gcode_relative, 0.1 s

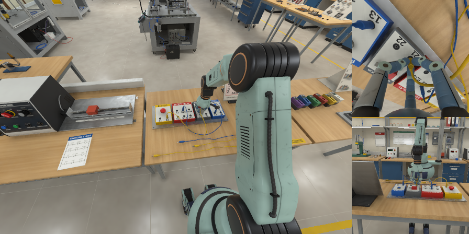R 518 -43 76, 1 0 -100, -24 97 0, 7, tips 0 -11 147, 10 6 146, -10 7 147. Base. Camera 45 200 715, 58 -8 -81, -14 -99 0

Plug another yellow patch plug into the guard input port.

G91 G1 X0.2 Y-0.1 Z-0.4 A0.0 B0.0 C0.0 S9.0
